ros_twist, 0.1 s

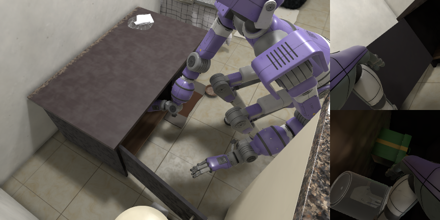R 581 -271 165, 24 -91 -34, 96 26 -1, 96, tips 15 -12 123, 21 106 124, 4 106 125, -13 107 121. L 412 268 257, 54 6 -84, -84 1 -54, 96, tips 15 12 123, 21 -106 124, 4 -106 125, -12 -107 121. Camera 673 608 1295, -14 -57 -81, -97 24 0

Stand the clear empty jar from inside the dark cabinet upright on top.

right_twist: {linear: {x: 0.017, y: -0.051, z: 0.000}, angular: {x: 0.00, y: 0.00, z: 0.00}}
right_gripper: {position: 0.088}
right_thumb: {thumb_x: 0.000, thumb_y: 0.020, thumb_z: -0.010}
right_index: {index_x: 0.000, index_y: -0.030, index_z: 0.000}
right_middle: {middle_x: 0.000, middle_y: -0.020, middle_z: -0.010}
right_ring: {ring_x: 0.000, ring_y: -0.020, ring_z: 0.000}
left_twist: {linear: {x: 0.000, y: 0.001, z: 0.000}, angular: {x: 0.00, y: 0.00, z: 0.00}}
left_gripper: {position: 0.096}
left_thumb: {thumb_x: 0.000, thumb_y: 0.000, thumb_z: 0.000}
left_index: {index_x: 0.000, index_y: 0.000, index_z: 0.000}
left_middle: {middle_x: 0.000, middle_y: 0.000, middle_z: 0.000}
left_ring: {ring_x: 0.000, ring_y: 0.000, ring_z: 0.000}
